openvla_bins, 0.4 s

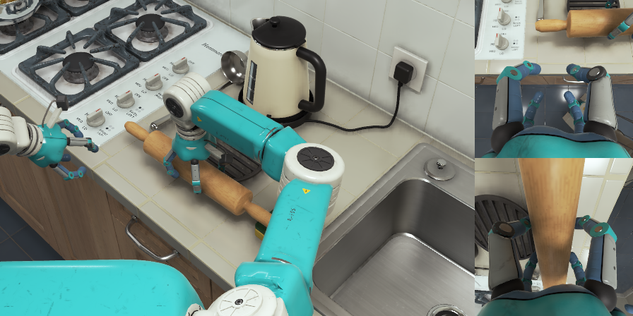R -81 28 1332, 3 64 76, -100 6 -1, 76, tips 0 -46 123, 43 0 123, 0 44 123, -45 0 123. L -314 -10 1301, 48 16 86, 87 -25 -43, 56, tips 0 34 123, 35 0 123, 0 -35 123, -34 0 123. Camera 1964, -1 -69 -72

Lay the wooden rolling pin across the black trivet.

151 87 162 162 133 93 124 128 128 128 128 128 128 127 128 128 128 128 128 128 128 128 128 128 128 113 128 128 128 128 128 128 128 128 128 128 128 128
